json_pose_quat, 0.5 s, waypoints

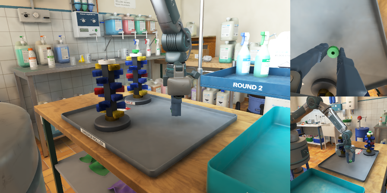R 653 -122 52, 1 0 -100, -94 -35 -1, 30. Camera 15 -298 303, 87 41 -28, 41 -91 -4
{"arm": {"position": [0.653, -0.122, 0.052], "rotation": [0.003, -0.820, 0.572, -0.003], "gripper": 0.030}}

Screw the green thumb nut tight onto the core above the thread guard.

{"arm": {"position": [0.616, -0.012, 0.219], "rotation": [0.003, -0.851, 0.526, -0.002], "gripper": 0.000}}
